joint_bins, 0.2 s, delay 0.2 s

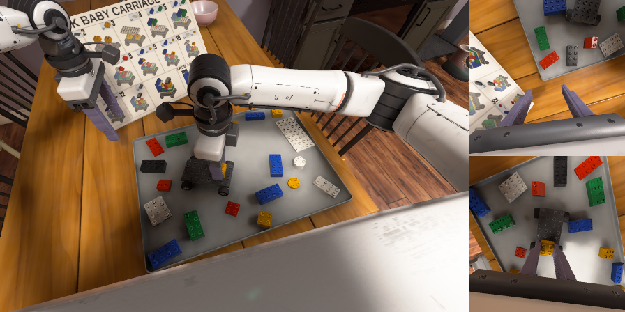R joints 68 21 -78 103 -109 97 12, 405 -44 825, 0 1 -100, 92 -39 -1, 30. L joints 95 26 -107 65 -79 78 -58, 583 196 862, 0 0 -100, -100 9 0, 74. Torso joints 334. Base. Head -14 57. Camera 138 -17 1290, 53 -13 -84, -24 -97 0

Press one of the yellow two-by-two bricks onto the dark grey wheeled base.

127 128 127 128 127 127 127 0 128 128 128 128 128 128 128 147 128 128 128 128 128 128
